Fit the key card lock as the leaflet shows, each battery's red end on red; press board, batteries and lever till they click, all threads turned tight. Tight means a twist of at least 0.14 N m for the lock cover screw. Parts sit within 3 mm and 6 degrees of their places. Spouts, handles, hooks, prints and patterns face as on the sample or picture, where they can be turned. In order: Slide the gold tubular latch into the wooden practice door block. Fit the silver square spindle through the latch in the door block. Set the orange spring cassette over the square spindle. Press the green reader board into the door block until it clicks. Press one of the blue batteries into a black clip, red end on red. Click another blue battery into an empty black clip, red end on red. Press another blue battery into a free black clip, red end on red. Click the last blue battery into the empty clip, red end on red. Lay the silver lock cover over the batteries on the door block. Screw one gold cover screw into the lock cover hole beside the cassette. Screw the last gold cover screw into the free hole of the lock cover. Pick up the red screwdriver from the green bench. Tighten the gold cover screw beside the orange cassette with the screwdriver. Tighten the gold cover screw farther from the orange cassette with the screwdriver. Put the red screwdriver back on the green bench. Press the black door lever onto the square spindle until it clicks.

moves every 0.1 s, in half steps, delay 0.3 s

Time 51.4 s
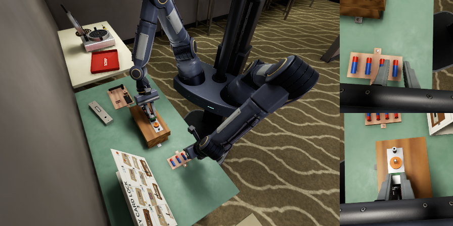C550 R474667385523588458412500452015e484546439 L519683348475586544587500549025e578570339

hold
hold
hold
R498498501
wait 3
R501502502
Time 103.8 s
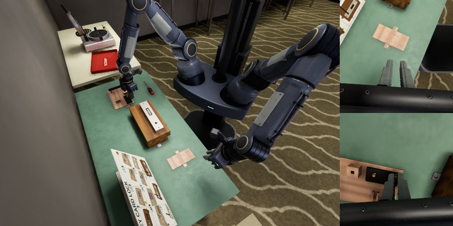C550 R436684439500600500574500433006e464555452 L533659327462587533566500575013e596555350

R551436429500412500500
R554450424500408500500
R554462422499406498500
R556470421499404498500
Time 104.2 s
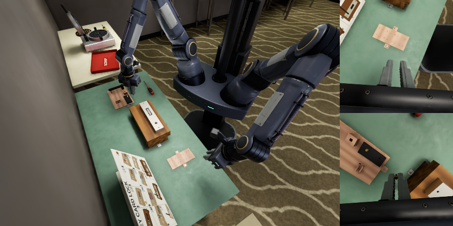C550 R443667430499600500597501476006e476545460 L534659327462587533566500575013e596555350

R555476419500404500500
R555482419500406500500
R557486419500404500500
R557492419500406500500
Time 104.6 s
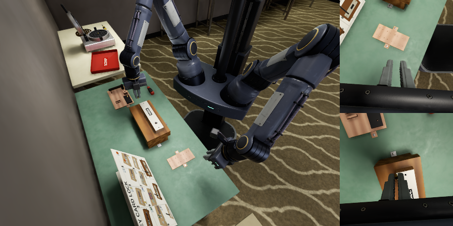C550 R454660413500600500590500543006e480543460 L533659327462587533566500575013e596555350

R560496414500404500500e494514446
R560500414499410498500e494518439
R563506411498414499500
R559514418498426501500
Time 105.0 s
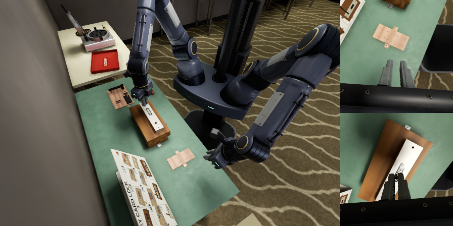C550 R466657396499600501543500590006e478545453 L534659327462587533566500575013e596555350

R554522424498438501500
R542528439500452500500
R524530465500472500500
R511522487498486501500
